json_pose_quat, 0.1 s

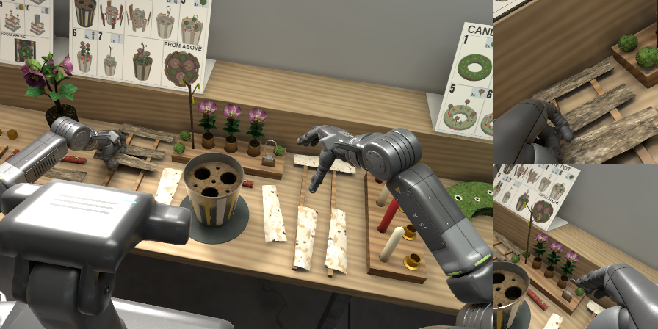R 475 -223 1178, 5 38 -92, 95 28 16, 96, tips 15 -12 123, 21 106 124, 4 106 125, -13 107 122, -28 104 102. L 639 304 895, 0 -20 -98, -100 1 0, 21, tips 16 -22 107, 17 -72 108, 6 -44 67, -10 -41 60, -22 -40 54. Base. Camera -137 -161 1796, 68 8 -73, 17 -98 6
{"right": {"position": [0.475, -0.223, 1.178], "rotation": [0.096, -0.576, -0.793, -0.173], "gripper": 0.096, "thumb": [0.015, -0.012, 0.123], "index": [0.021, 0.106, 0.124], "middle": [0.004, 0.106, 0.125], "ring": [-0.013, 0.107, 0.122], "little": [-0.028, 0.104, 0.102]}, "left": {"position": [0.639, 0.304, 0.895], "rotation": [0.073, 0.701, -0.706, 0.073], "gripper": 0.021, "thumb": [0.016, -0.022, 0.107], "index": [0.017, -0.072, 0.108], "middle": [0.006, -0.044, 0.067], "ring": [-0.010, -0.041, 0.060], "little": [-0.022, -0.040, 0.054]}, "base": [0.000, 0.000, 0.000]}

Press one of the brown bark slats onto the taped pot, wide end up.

{"left": {"position": [0.639, 0.303, 0.909], "rotation": [0.073, 0.701, -0.706, 0.072], "gripper": 0.006, "thumb": [0.016, -0.029, 0.104], "index": [0.018, -0.065, 0.105], "middle": [0.006, -0.045, 0.066], "ring": [-0.010, -0.042, 0.059], "little": [-0.021, -0.040, 0.054]}}
